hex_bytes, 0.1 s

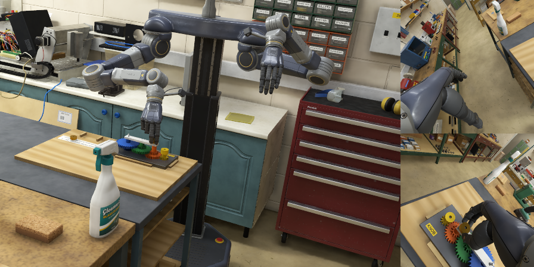R -105 626 1616, 0 100 0, 0 0 -100, 17, tips 9 31 123, 24 64 125, 5 62 124, -10 43 56, -22 42 51. L 265 364 1565, 0 100 0, 16 0 99, 96, tips 15 12 123, 21 -106 124, 4 -106 125, -13 -107 122, -28 -104 102. Base. Camera 724, 4 34 94, 99 -11 0

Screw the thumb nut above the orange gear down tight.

800800800811800951FA98158077FC7FF7F2804800800800800800800800800800800800800800800800000800800800800800800800800800800800800800800800800800800
